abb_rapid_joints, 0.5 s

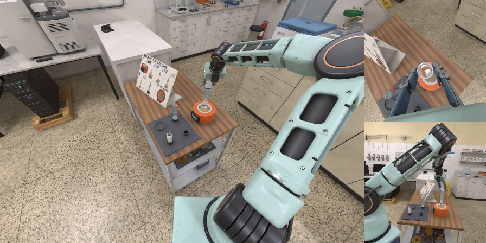R joints 44 49 67 96 105 -42 49, 699 -4 297, 56 1 -83, 2 -100 0, 43. Torso joints 414. Camera -3 137 766, 65 2 -76, 2 -100 0
MoveAbsJ [44.4,48.8,66.6,95.8,105.4,-42.5,48.8], vmax, fine, tool0;
g_MoveTo 42.8;
Set_torso [413.5];

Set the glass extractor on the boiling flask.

MoveAbsJ [44.2,49.1,65.8,96.1,104.6,-41.8,49.5], vmax, fine, tool0;
g_MoveTo 33.1;
